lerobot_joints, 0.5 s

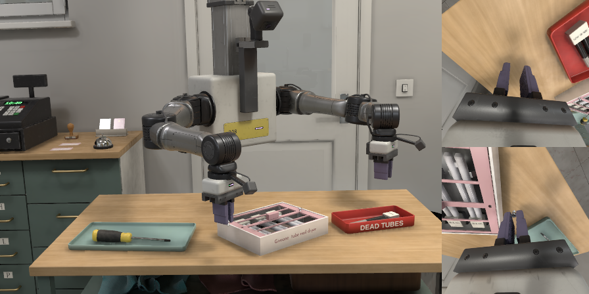R joints 88 46 -88 51 -91 89 -11, 652 -484 78, 1 0 -100, 28 -96 0, 8. L joints 87 9 -80 51 -98 95 62, 678 66 101, 0 0 -100, 34 -94 0, 22. Torso joints 253. Base. Camera 1676 -1148 496, -82 53 -19, 55 84 -3
{"right_j1.pos": 88.4, "right_j2.pos": 45.7, "right_j3.pos": -88.4, "right_j4.pos": 50.7, "right_j5.pos": -91.2, "right_j6.pos": 89.3, "right_j7.pos": -11.2, "right_grip.pos": 9, "left_j1.pos": 87.2, "left_j2.pos": 8.5, "left_j3.pos": -80.3, "left_j4.pos": 50.8, "left_j5.pos": -97.9, "left_j6.pos": 95.3, "left_j7.pos": 61.7, "left_grip.pos": 23, "t1.pos": 252.7, "forward.pos": 0.0, "left.pos": 0.0, "turn_left.pos": 0.0}

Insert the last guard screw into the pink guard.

{"right_j1.pos": 88.0, "right_j2.pos": 45.7, "right_j3.pos": -88.2, "right_j4.pos": 58.3, "right_j5.pos": -91.3, "right_j6.pos": 89.5, "right_j7.pos": -3.7, "right_grip.pos": 8, "left_j1.pos": 87.2, "left_j2.pos": 8.6, "left_j3.pos": -80.3, "left_j4.pos": 50.9, "left_j5.pos": -97.9, "left_j6.pos": 95.3, "left_j7.pos": 61.7, "left_grip.pos": 23, "t1.pos": 252.7, "forward.pos": -0.1, "left.pos": 0.0, "turn_left.pos": 0.0}
